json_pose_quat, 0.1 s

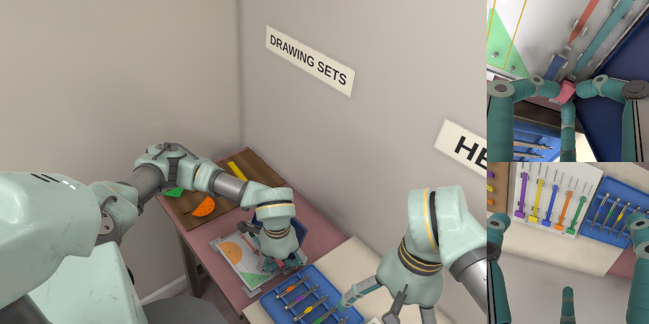R 482 9 895, 0 0 -100, 0 100 0, 142, tips 0 -82 147, 71 41 147, -71 41 147. L 428 281 689, 13 2 -99, 29 95 5, 22, tips 0 20 132, 16 -9 132, -16 -9 132. Base. Camera 139 -168 1505, 29 68 -67, 91 -41 -2
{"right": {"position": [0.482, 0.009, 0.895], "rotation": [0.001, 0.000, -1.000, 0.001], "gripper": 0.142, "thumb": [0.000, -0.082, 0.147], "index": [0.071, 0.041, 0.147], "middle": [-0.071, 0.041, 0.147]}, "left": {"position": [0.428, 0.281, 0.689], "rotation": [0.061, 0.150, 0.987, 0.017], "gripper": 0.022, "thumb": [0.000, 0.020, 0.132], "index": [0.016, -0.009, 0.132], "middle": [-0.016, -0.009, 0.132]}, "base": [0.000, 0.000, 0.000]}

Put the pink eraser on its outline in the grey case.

{"left": {"position": [0.428, 0.281, 0.685], "rotation": [0.061, 0.150, 0.987, 0.016], "gripper": 0.007, "thumb": [0.000, 0.018, 0.131], "index": [0.013, -0.007, 0.130], "middle": [-0.013, -0.007, 0.130]}}
